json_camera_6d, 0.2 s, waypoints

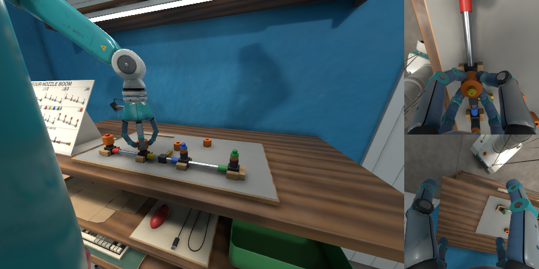R 264 -160 76, 0 95 32, -68 -24 69, 126, tips 0 -73 123, 72 0 123, 0 72 123, -72 0 123. L -186 26 419, -1 94 34, -40 -31 86, 24, tips 0 19 123, 19 0 123, 0 -19 122, -19 0 122. Base. Head 47 19. Camera 234, 0 -95 -33
{"right": {"position": [0.264, -0.160, 0.076], "rotation": [-0.731, 0.221, -0.646, -0.683, -0.238, 0.691], "gripper": 0.126, "thumb": [0.000, -0.073, 0.123], "index": [0.072, 0.000, 0.123], "middle": [0.000, 0.072, 0.123], "ring": [-0.072, 0.000, 0.123]}, "left": {"position": [-0.186, 0.026, 0.419], "rotation": [-0.915, 0.130, -0.381, -0.403, -0.310, 0.861], "gripper": 0.024, "thumb": [0.000, 0.019, 0.123], "index": [0.019, 0.000, 0.123], "middle": [0.000, -0.019, 0.122], "ring": [-0.019, 0.000, 0.122]}, "base": [0.000, 0.000, 0.000], "head": [0.820, 0.331]}

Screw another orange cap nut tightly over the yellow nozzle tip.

{"right": {"position": [0.264, -0.160, 0.076], "rotation": [-0.731, 0.221, -0.646, -0.683, -0.239, 0.691], "gripper": 0.126, "thumb": [0.000, -0.073, 0.123], "index": [0.072, 0.000, 0.123], "middle": [0.000, 0.072, 0.123], "ring": [-0.072, 0.000, 0.123]}, "left": {"position": [-0.185, 0.027, 0.419], "rotation": [-0.944, -0.111, 0.310, 0.329, -0.311, 0.892], "gripper": 0.009, "thumb": [0.000, 0.001, 0.113], "index": [-0.006, 0.000, 0.108], "middle": [0.000, 0.005, 0.109], "ring": [0.004, 0.000, 0.108]}, "base": [-0.001, 0.000, 0.001], "head": [0.816, 0.333]}
